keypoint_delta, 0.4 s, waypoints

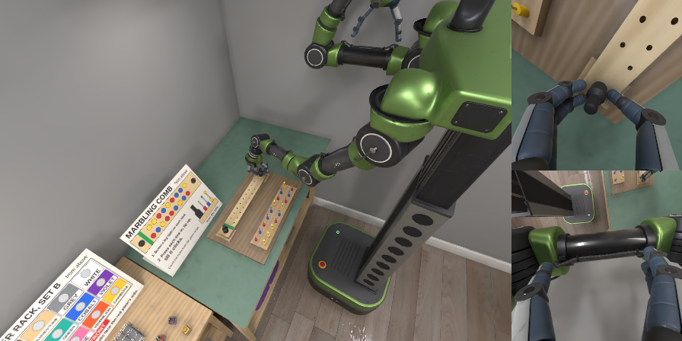R 389 373 916, 0 100 0, -83 0 55, 126, tips 0 -75 146, 12 74 147, -12 74 147. L -73 1042 879, 22 98 1, -97 22 -5, 29, tips 0 23 145, 12 -23 147, -12 -22 147. Base. Camera 1898, -7 76 65, 100 9 0

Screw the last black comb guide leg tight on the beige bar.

R500500500500500500500500500 L515499477495502498445501588t500502500i500499500m500498500 B500500500
